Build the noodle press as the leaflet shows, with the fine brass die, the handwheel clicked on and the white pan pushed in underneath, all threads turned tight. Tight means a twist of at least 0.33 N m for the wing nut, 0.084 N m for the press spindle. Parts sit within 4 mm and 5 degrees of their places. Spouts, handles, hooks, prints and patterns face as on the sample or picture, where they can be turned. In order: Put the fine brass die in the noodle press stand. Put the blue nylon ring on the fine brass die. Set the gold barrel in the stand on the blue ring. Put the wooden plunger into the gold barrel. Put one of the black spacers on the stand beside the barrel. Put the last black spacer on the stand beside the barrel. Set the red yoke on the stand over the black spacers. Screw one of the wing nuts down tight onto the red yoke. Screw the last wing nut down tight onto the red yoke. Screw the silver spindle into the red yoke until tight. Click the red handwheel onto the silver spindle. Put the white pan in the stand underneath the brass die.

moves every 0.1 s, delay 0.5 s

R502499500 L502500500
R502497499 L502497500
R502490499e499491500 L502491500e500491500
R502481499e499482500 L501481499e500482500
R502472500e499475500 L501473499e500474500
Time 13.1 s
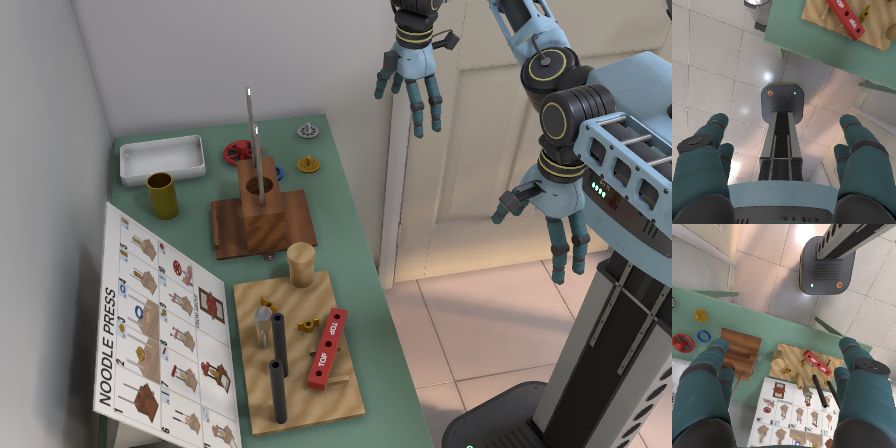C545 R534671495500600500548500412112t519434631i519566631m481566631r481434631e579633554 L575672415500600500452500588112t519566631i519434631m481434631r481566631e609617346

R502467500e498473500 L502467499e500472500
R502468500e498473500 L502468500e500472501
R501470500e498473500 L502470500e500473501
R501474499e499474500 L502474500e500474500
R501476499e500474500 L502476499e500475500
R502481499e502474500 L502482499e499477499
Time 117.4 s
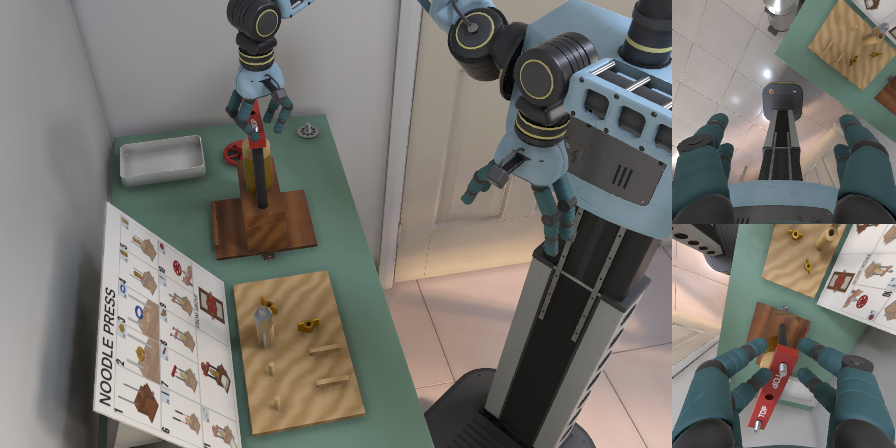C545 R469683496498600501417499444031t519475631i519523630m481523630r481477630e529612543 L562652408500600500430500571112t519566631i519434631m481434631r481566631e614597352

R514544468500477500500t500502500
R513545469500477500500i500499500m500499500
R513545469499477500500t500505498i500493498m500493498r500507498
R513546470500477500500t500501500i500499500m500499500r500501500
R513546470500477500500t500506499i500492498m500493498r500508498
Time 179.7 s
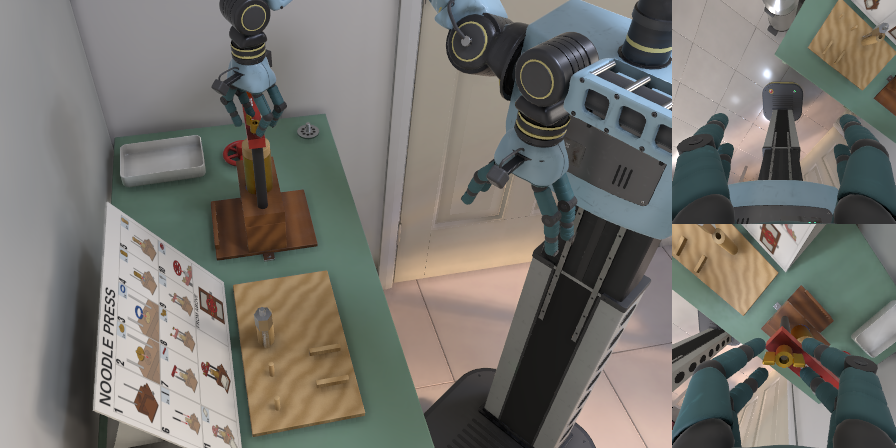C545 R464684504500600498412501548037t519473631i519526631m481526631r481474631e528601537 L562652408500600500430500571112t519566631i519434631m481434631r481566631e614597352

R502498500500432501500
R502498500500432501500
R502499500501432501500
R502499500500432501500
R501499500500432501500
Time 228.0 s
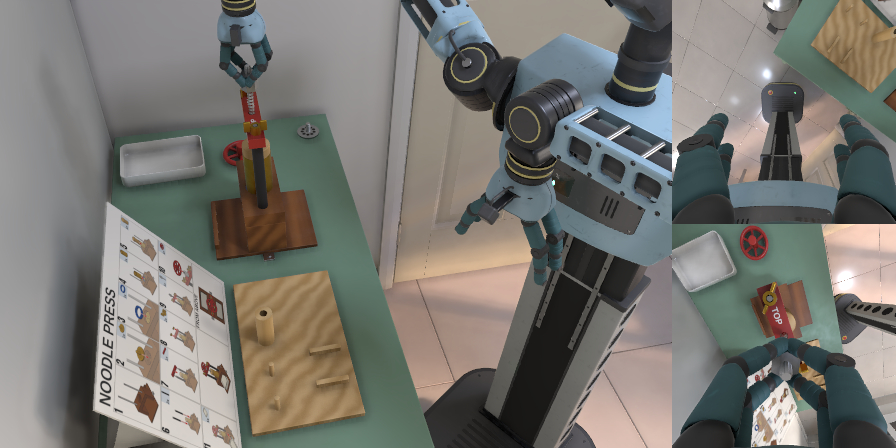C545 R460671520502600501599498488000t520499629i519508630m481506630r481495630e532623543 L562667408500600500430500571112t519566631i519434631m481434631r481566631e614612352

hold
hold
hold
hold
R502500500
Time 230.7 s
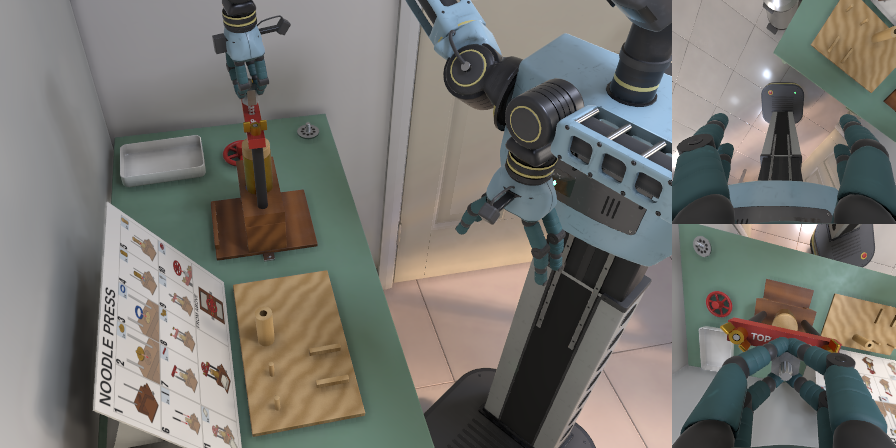C545 R460678520502600501521500402000t520499629i519508630m481506630r481495630e533618540 L562667408500600500430500571112t519566631i519434631m481434631r481566631e614612352

R500504500502573501500e499483487
R500504500502572500500e498483485
R500504500502572501500e498487488
R500504500502572501500e498492492
R500504500502573501500e499497497
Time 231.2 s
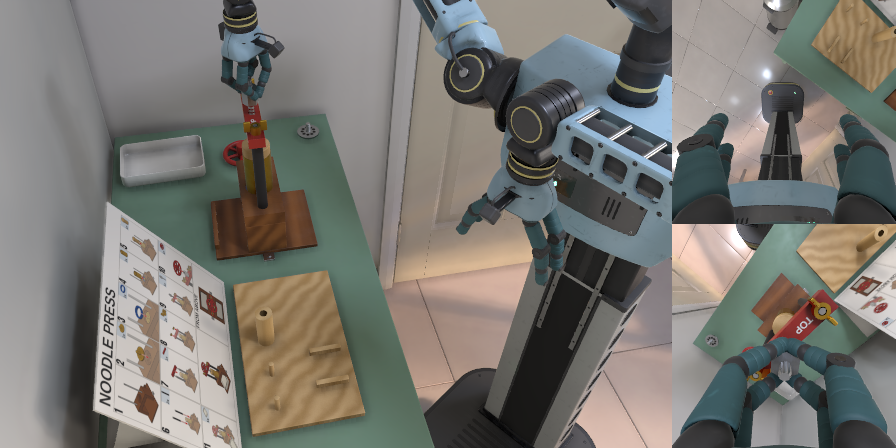C545 R461678520502600501434503425000t520499629i519508630m481506630r481495630e533613537 L562667408500600500430500571112t519566631i519434631m481434631r481566631e614612352

R500504501502573501500e498500499
R500504501502573501500e498501499
R500504501503572500500e498502500
R500504501503572500500e498500498
R500504502502572500500e497500499
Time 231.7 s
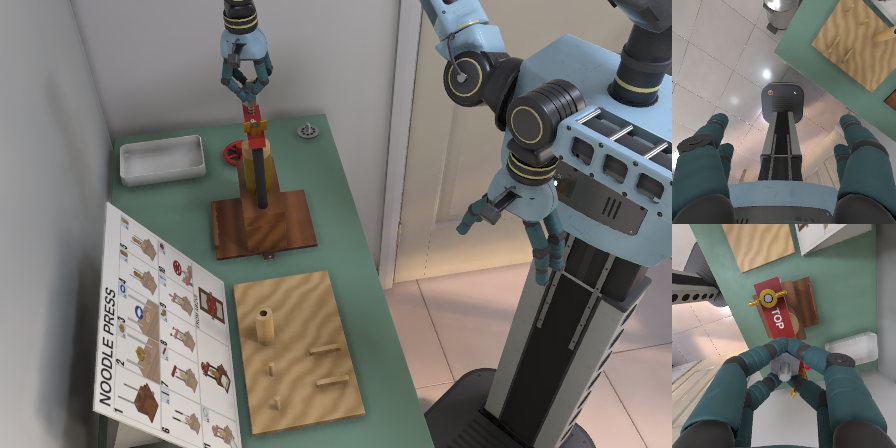C545 R461678520503600501405502530000t520499629i519508630m481506630r481495630e533606532 L562667408500600500430500571112t519566631i519434631m481434631r481566631e614612352

R500504502502573500500e498502501
R501504502502573500500e498500499
R501504502502573500500e498494492
R501504502502560500500t498524482i500461468m500463468r500538466
R501504502501538500500t499509493i500477486m500479486r500521485
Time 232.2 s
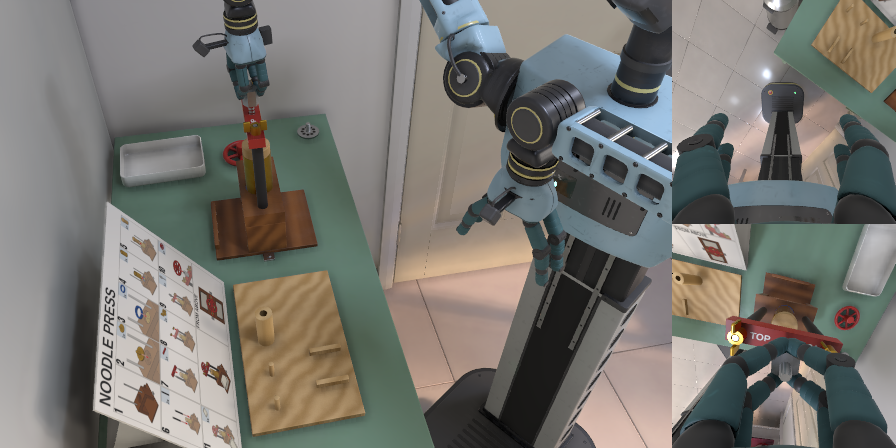C545 R461678520502600501468500595000t520499629i519508630m481506630r481495630e533607532 L562667408500600500430500571112t519566631i519434631m481434631r481566631e614612352

Rt499490501i500501498m500503499r500496498
Rt499483502i500511501m500513501r500486501
R501503501t499483503i500513502m500515502r500485501
Rt499487502i500514503m500515502r500486502
Rt499496501i500505501m500507501r500493501
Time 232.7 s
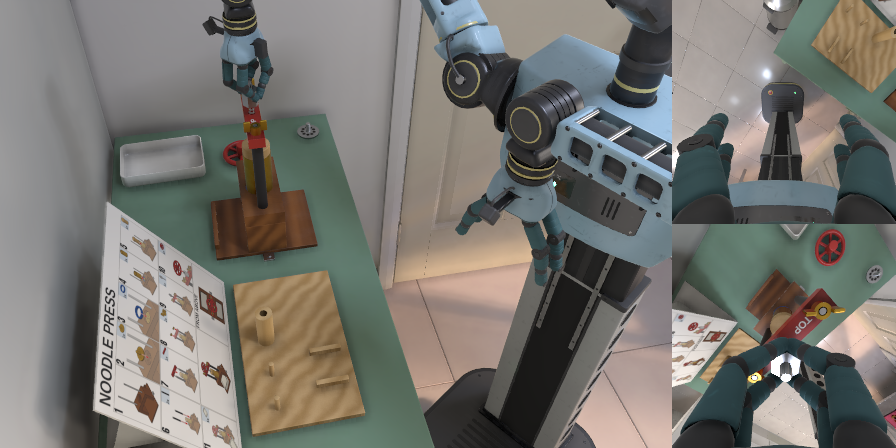C545 R460679520502600501564498576000t520499629i519508630m481506630r481495630e532605530 L562667408500600500430500571112t519566631i519434631m481434631r481566631e614612352

Rt499501500i500501500m500501500r500499500
R503498499500488500500t500502500i500498500m500498500r500502500
R502498500499465500500
R501499500499445499500
R501499501498433499500
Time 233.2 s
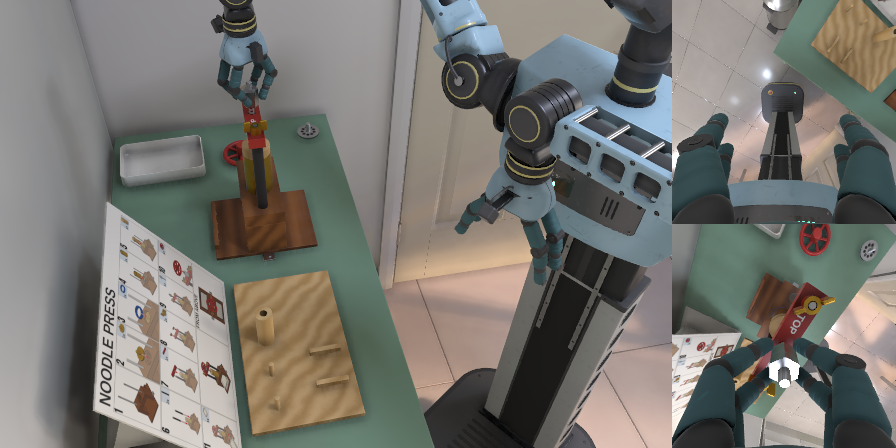C545 R460680521503600501575497566025t519479631i519520631m481520631r481480631e532604529 L561667408500600500430500571112t519566631i519434631m481434631r481566631e614612352

R501499500498429499500e500517514
R502499500498428499500
R503499499498428499500
R503499500498428499500
R502499500498428499500
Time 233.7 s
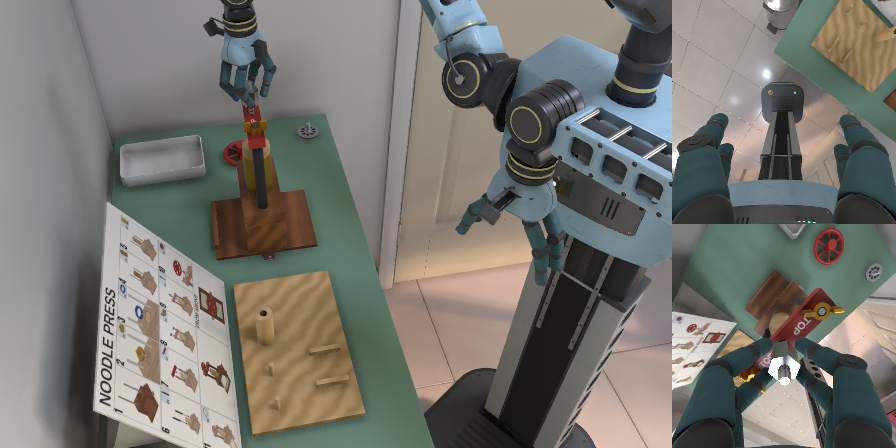C545 R460680520503600501543497590022t519481631i519519631m481519631r481481631e532608533 L562667408500600500430500571112t519566631i519434631m481434631r481566631e614612352

R501499501498428499500e498514508
R501499500498429499500
R501498500498429499500
R502498499498428499500
R502498500498428499500
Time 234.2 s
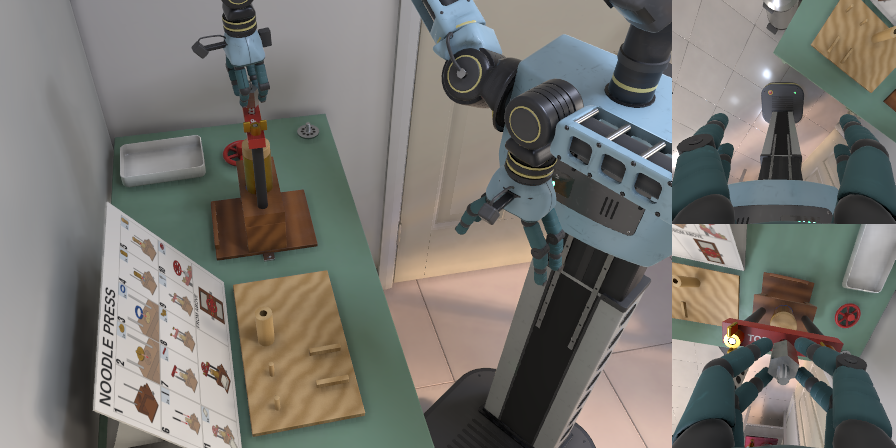C545 R460679520503600501452500588022t519481631i519519631m481519631r481481631e533614538 L562667408500600500430500571112t519566631i519434631m481434631r481566631e614612352

R502499500498428499500
R502499500498428499500
R501499500498428499500
R502499499498428499500
R502498500498429499500t500506500i500494500m500495500r500505500
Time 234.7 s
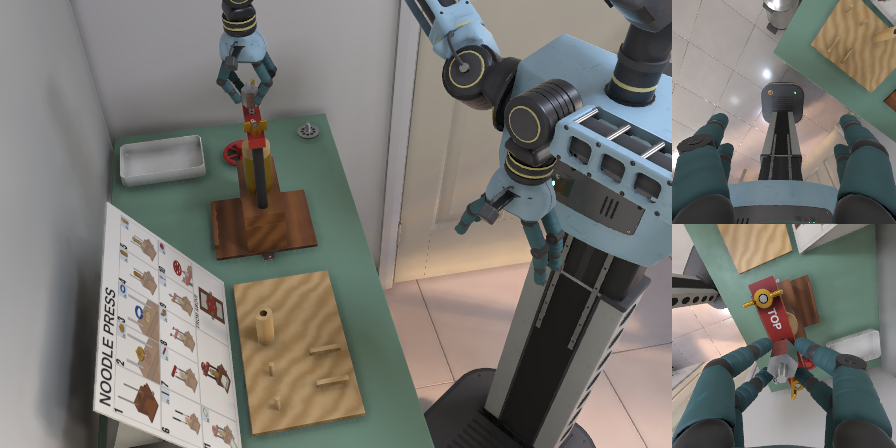C545 R460679520503600502400503492022t519481631i519519631m481519631r481481631e532621542 L562667408500600500430500571112t519566631i519434631m481434631r481566631e614612352

R502499500498429499500
R502499500499441499500t500506500i500494500m500495500r500505500
R501499500499463500500t500506500i500499500m500495500r500505500
R502499500500483500500t500506500m500495500r500505500
R502499500t500506500m500495500r500505500
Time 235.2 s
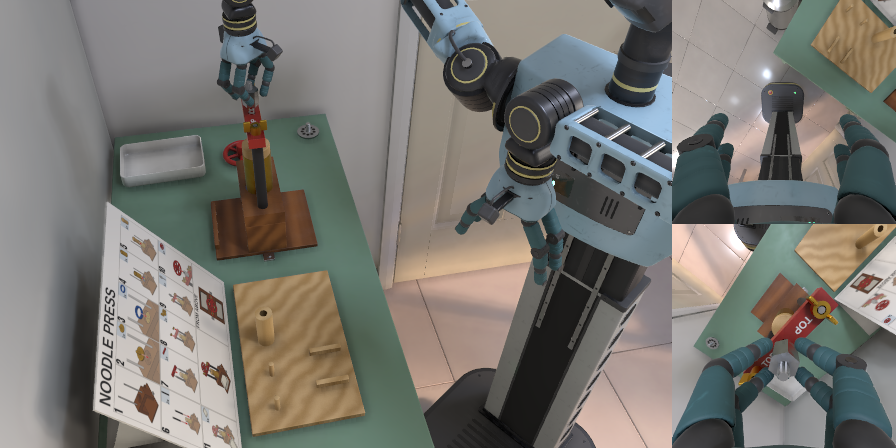C545 R460679520503600501457502410021t519481631i519519631m481519631r481481631e532626544 L562667408500600500430500571112t519566631i519434631m481434631r481566631e614612352

Rt500506500m500495500r500505500
Rt500505499m500495500r500505500
R502499500500504500500m500494500r500505500
R502499500500522500500t500508496i500489496m500490495r500510495
R502500500501542501500t499520488i500471484m500472482r500527482e500492497
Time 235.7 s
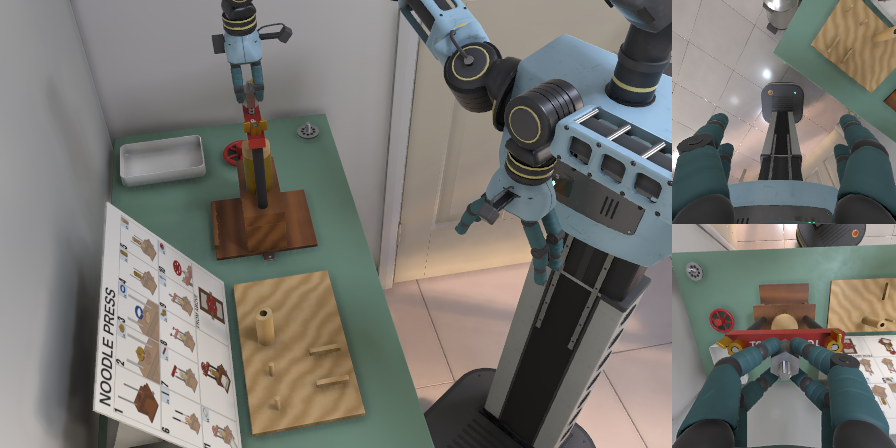C545 R460679520503600501519501402008t519490632i519514632m481512631r481488631e531628544 L562667408500600500430500571112t519566631i519434631m481434631r481566631e614612352

R502500499502558501500t499525484i500465477m500465474r500534475
R502499499502564501500t499525482i500464473m500464471r500535471
R501498499502566501500t499527480i500462469m500462467r500538467
R501498500502566501500t499528478i500460465m500460462r500540462
R501498500502566501500
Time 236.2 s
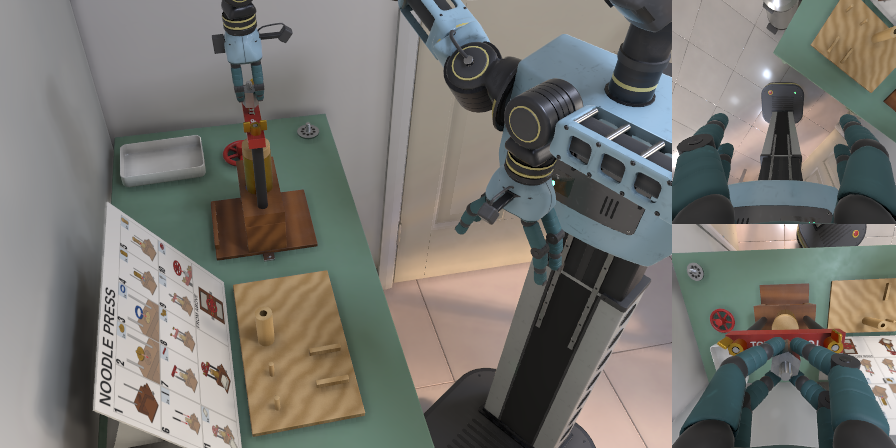C545 R460679521503600501514501401003t519494632i519513631m481509632r481492632e531628544 L562667408500600500430500571112t519566631i519434631m481434631r481566631e614612352

R501498500502566502500i500460466m500460463
R501498500502566502500
R501498500502566502500
R500498500502566501500e500487493
R500498500502566501500
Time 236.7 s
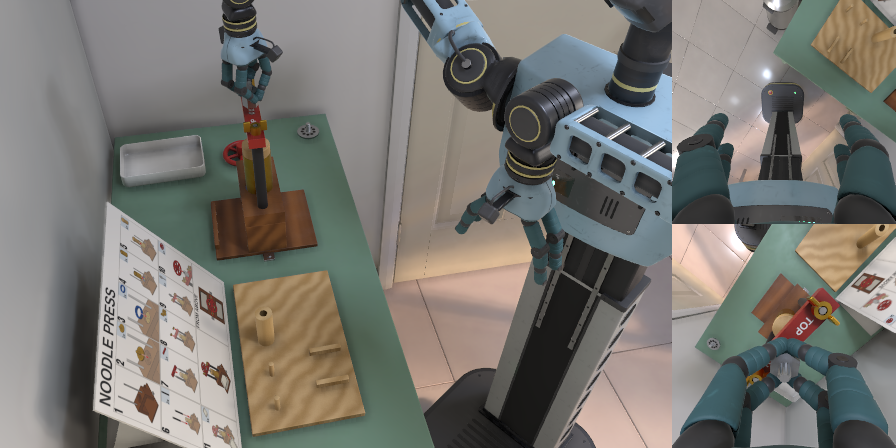C545 R461680520503600502425504434000t520498629i519509629m481505630r481495630e532623542 L562667408500600500430500571112t519566631i519434631m481434631r481566631e614612352

R500498500502566501500
R500498501502566501500
R500498501503566501500
R500498501503566501500
R500497501503566501500e500482488
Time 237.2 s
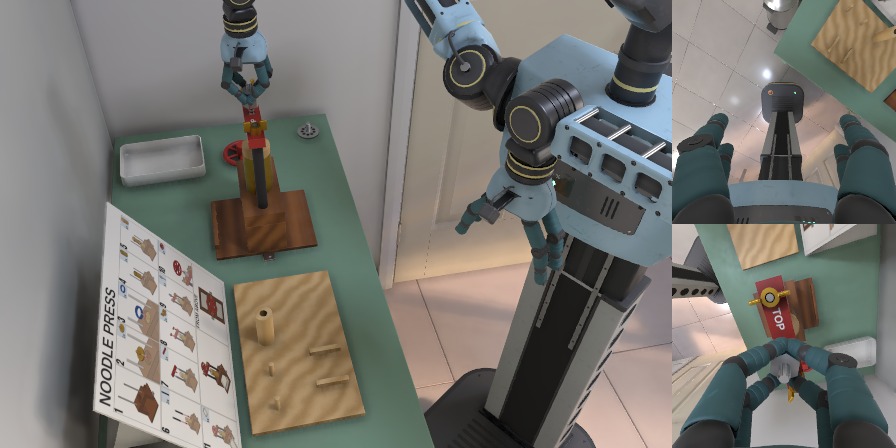C545 R461680520503600501401503514000t520498629i519508629m481505630r481495630e532620541 L562667408500600500430500571112t519566631i519434631m481434631r481566631e614612352

R500497501503566501500
R500497501502566501500
R501497501502566501500
R501497502502567501500
R501497502502563500500t498527480i500461467m500461464r500540463
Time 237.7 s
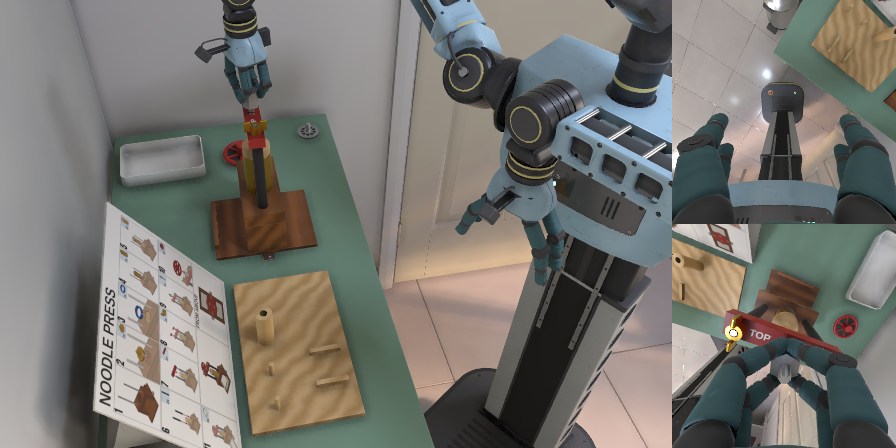C545 R461680520503600501455501589000t520499629i519508629m481505630r481495630e533614538 L562667408500600500430500571112t519566631i519434631m481434631r481566631e614612352

R501497502502545500500t499518488i500469478m500470476r500531476
R501497502501524500500t499499498i500490495m500493494r500508494e498492491
Rt499484503i500508502m500511501r500489501
Rt499483502i500511502m500514501r500486501
R501497501t499483503i500513503m500515502r500485502
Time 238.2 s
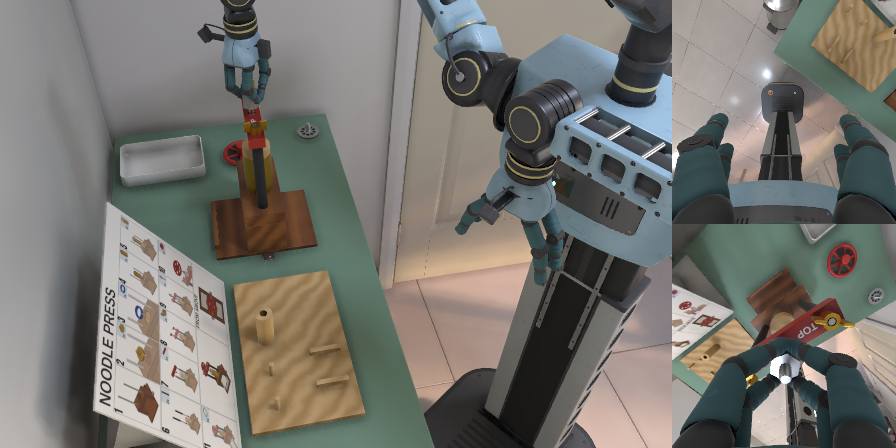C545 R460680520503600501547498588000t520499628i519508629m481505630r481495630e533607533 L562667408500600500430500571112t519566631i519434631m481434631r481566631e614612352

Rt499493501i500508501m500511501
Rt499499500i500503500m500503500r500497500
R502499499500496500500i500500499m500499500r500501500
R502499500500477500500t500502500i500499500
R502499500499455500500
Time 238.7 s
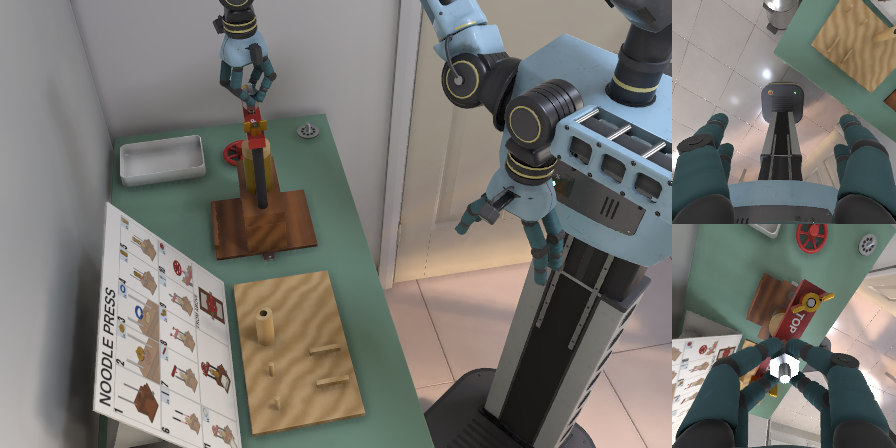C545 R460680520503600501578497562015t519483631i519515631m481515630r481485631e532604530 L562667408500600500430500571112t519566631i519434631m481434631r481566631e614612352

R502499500498438500500
R502499500498432499500
R502499500498430499500e499517513
R502498500498430499500
R502498500498430499500
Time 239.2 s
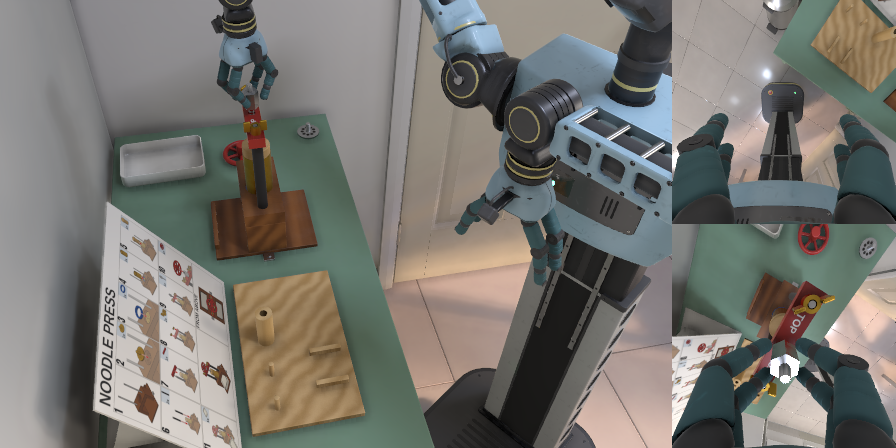C545 R460680520503600502569497572023t518481631i519520631m481520631r481480631e532606531 L562667408500600500430500571112t519566631i519434631m481434631r481566631e614612352

R502499500498430499500
R502499500498429499500
R501499500498429499500
R501499500498429499500
R501499500498430499500e498511505
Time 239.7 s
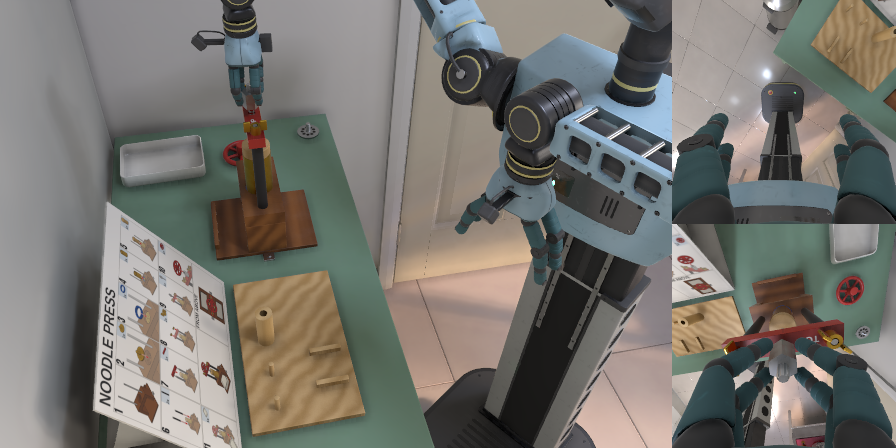C545 R460680520503600501478499597022t519481631i519519631m481519631r481481631e533613537 L562667408500600500430500571112t519566631i519434631m481434631r481566631e614612352

R502499500498430499500
R502499500498430499500
R502499500498430499500
R502499500498430499500
R502499500498429499500
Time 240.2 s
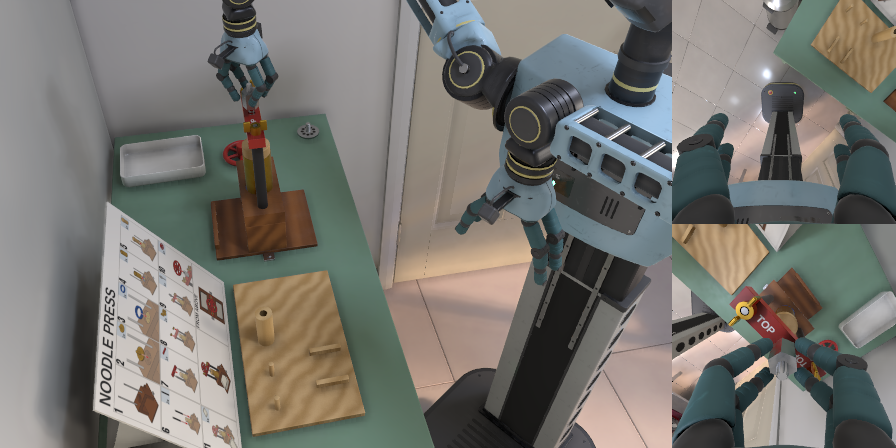C545 R460680520503600501409502540022t519481631i519519631m481519631r481481631e532619541 L562667408500600500430500571112t519566631i519434631m481434631r481566631e614612352

R502499500498429499500t500506500i500495500m500495500r500505500
R502498500498429499500
R502498499498433499500t500506500i500495500m500495500r500506500
R502499499499452500500t500506500m500495500r500506500
R501499500t500506500i500500499m500495500r500506500
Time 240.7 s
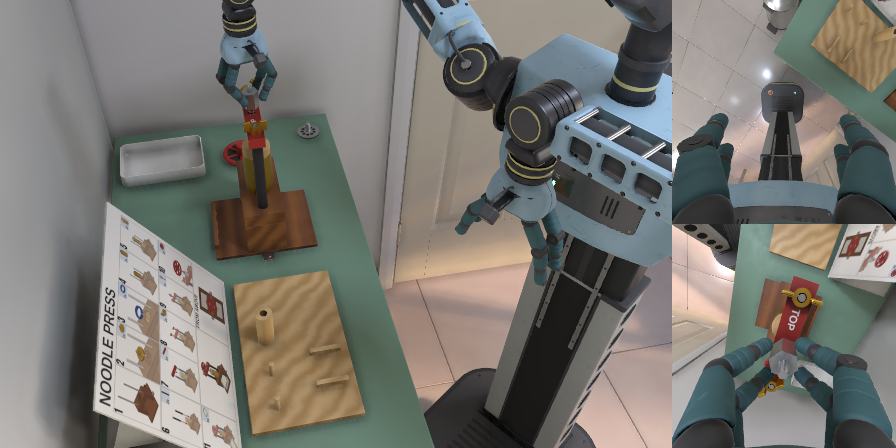C545 R460680520503600501424503435022t519481631i519519631m481519631r481481631e532624543 L562667408500600500430500571112t519566631i519434631m481434631r481566631e614612352

Rt500506500i500501500m500495500r500506500
Rt500500499m500495500r500506500
R502499500500500500500t500499499m500499500r500506500
Rt500514493i500482492m500482491r500517490
Rt500523488i500469483m500471481r500529480
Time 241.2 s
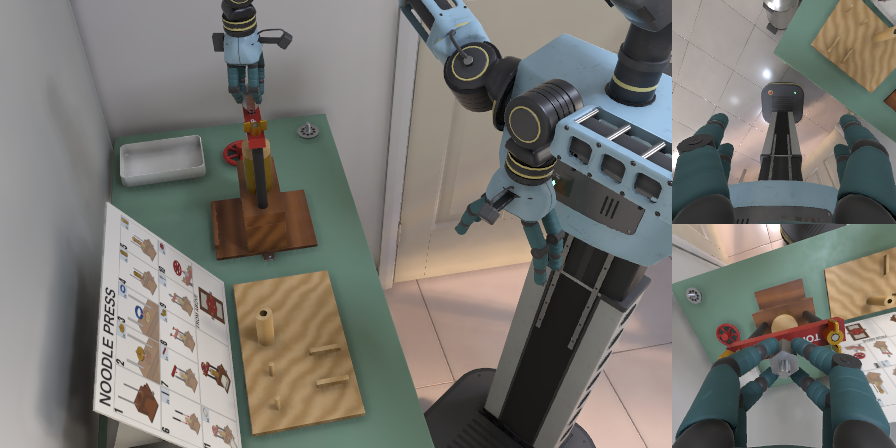C545 R460679520503600501504501400008t519489632i519514631m481513631r481488631e532627544 L562667408500600500430500571112t519566631i519434631m481434631r481566631e614612352

R502499499500512500500t500526484i500465476m500465474r500534472
R502498499501534501500t499522486i500469479m500467476r500532475
R502498499502555501500t499520487i500471480m500469478r500530477
R502498499502566501500t498521487i500469479m500468476r500532475
R501499499502569501500t498524484i500465474m500464471r500535470
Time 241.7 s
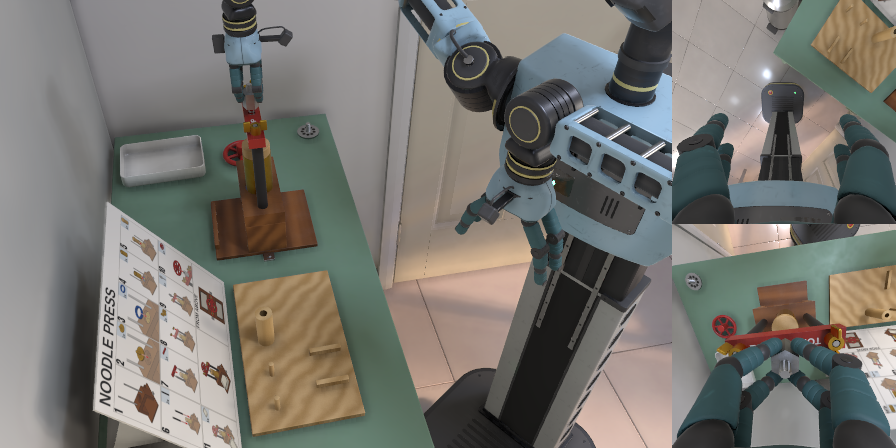C545 R460680521503600501508501400000t519494630i519510630m481508630r481495630e532627544 L562667408500600500430500571112t519566631i519434631m481434631r481566631e614612352

R501499499502570501500t498526481i500462469m500461466r500538465e500488495
R501499500502571501500t499527479i500461467m500460464r500539462
R501498500502571501500
R500498500502571502500r500539463
R500498500502570502500
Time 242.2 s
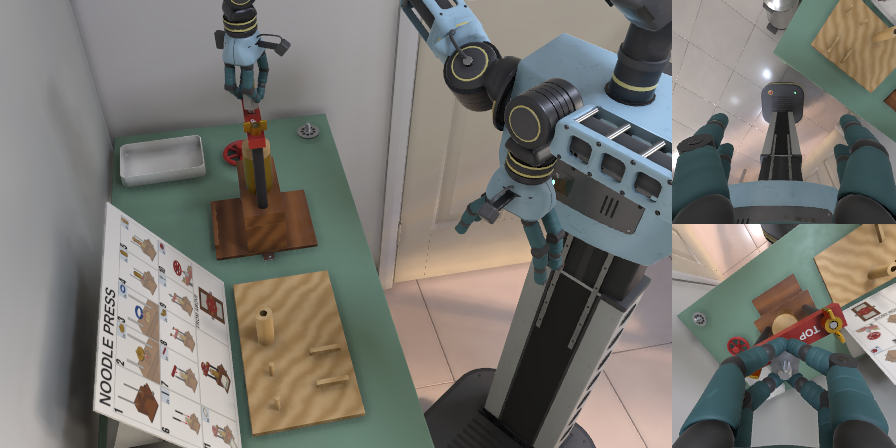C545 R460680521503600502459503409000t520497629i519509629m481507630r481496630e532626544 L562667408500600500430500571112t519566631i519434631m481434631r481566631e614612352

R500498500502571502500
R500498500503571501500
R500498500503571501500e500485491
R500498501503570501500
R500498501503570501500
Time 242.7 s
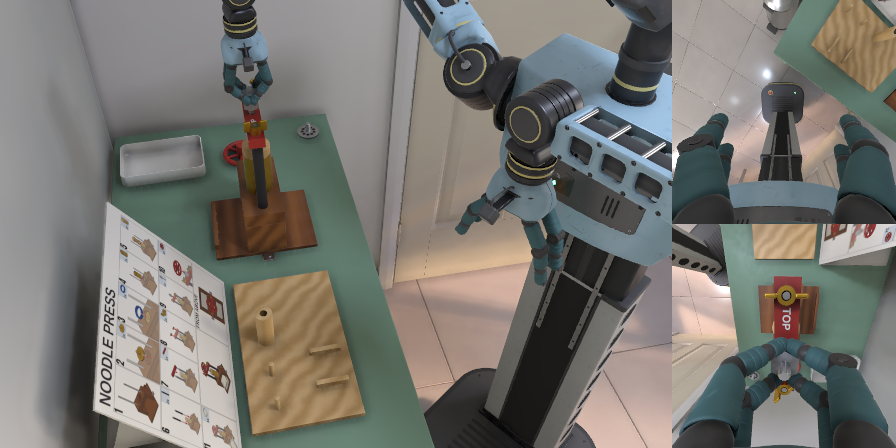C545 R461680520504600501401504488000t520498628i519508629m481506629r481496630e532621542 L562667408500600500430500571112t519566631i519434631m481434631r481566631e614612352

R500498501502571501500
R500498501502571501500e499482487
R500498502502571501500
R501498502503570501500
R501498502503571501500
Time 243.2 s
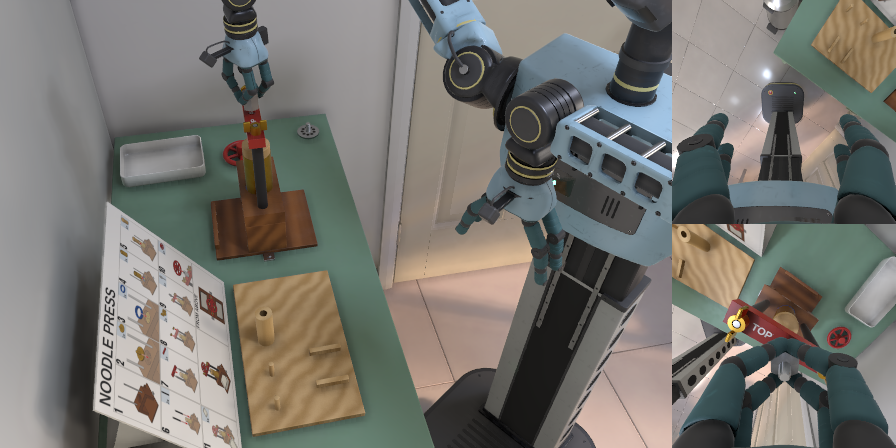C545 R461681520503600501438501579000t520498628i519508629m481506629r481496630e532616539 L562667408500600500430500571112t519566631i519434631m481434631r481566631e614612352

R501498502502558500500t498523484i500465472m500464469r500536468
R501498502501537500500t499509494i500480488m500480486r500520485
Rt499490502i500502500m500503499r500495499
Rt499484503i500511503m500513502r500486502
Rt499483503i500513503m500514502r500485502
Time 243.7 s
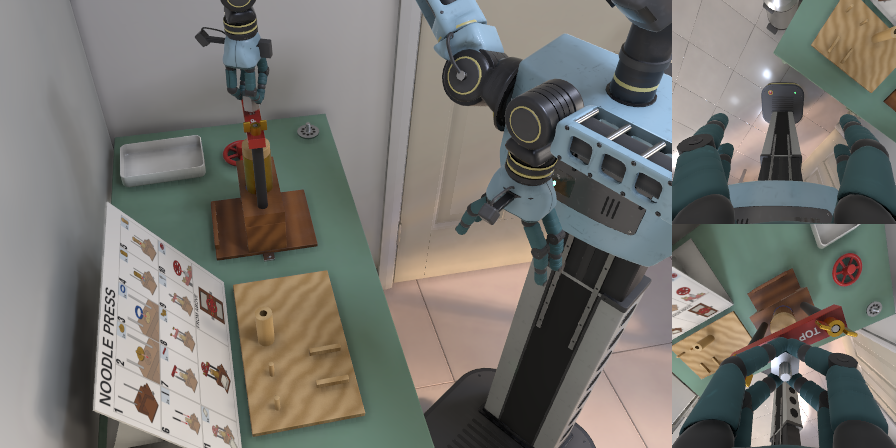C545 R460681520502600501545498589000t520498628i519508629m481506629r481496630e532607533 L562667408500600500430500571112t519566631i519434631m481434631r481566631e614612352

Rt499488502i500513503m500514502r500486502
Rt499496500i500505500m500506500r500493500
Rt499501500i500501500m500501500r500499500
R503499499500488500500i500498500m500498500
R503499500499466500500r500502500e500507506
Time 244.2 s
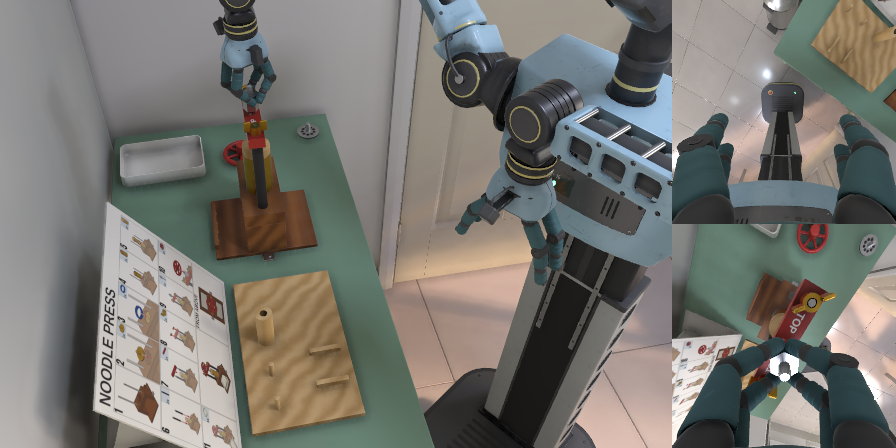C545 R460681520503600501578497563004t520490630i519510629m481509629r481491630e532605531 L562667408500600500430500571112t519566631i519434631m481434631r481566631e614612352

R502499500498446499500i500499500
R502499500498435499500
R501499500498432499500
R501499500498432500500
R502499500498431499500
